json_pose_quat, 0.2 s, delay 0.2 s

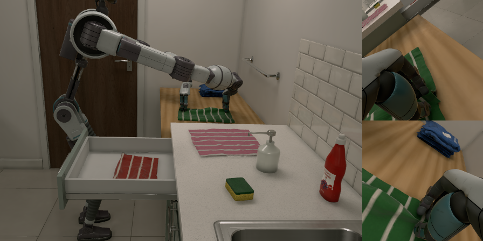R 894 8 830, 0 0 -100, 26 97 0, 17, tips 22 40 153, 30 77 154, 6 77 154. L 615 79 829, 1 -1 -100, 25 97 -1, 15, tips 21 -41 153, 30 -76 154, 6 -76 154. Base. Camera 31 -2035 1503, 25 91 -33, 97 -25 5
{"right": {"position": [0.894, 0.008, 0.830], "rotation": [0.002, 0.129, 0.992, -0.001], "gripper": 0.017, "thumb": [0.022, 0.040, 0.153], "index": [0.030, 0.077, 0.154], "middle": [0.006, 0.077, 0.154]}, "left": {"position": [0.615, 0.079, 0.829], "rotation": [0.005, 0.125, 0.992, -0.007], "gripper": 0.015, "thumb": [0.021, -0.041, 0.153], "index": [0.030, -0.076, 0.154], "middle": [0.006, -0.076, 0.154]}, "base": [0.000, 0.000, 0.000]}

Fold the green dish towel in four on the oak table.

{"right": {"position": [0.895, 0.012, 0.830], "rotation": [0.002, 0.130, 0.992, -0.001], "gripper": 0.027, "thumb": [0.022, 0.033, 0.153], "index": [0.030, 0.084, 0.154], "middle": [0.006, 0.083, 0.154]}, "left": {"position": [0.617, 0.084, 0.829], "gripper": 0.026, "thumb": [0.021, -0.033, 0.153], "index": [0.030, -0.082, 0.154], "middle": [0.006, -0.082, 0.154]}}
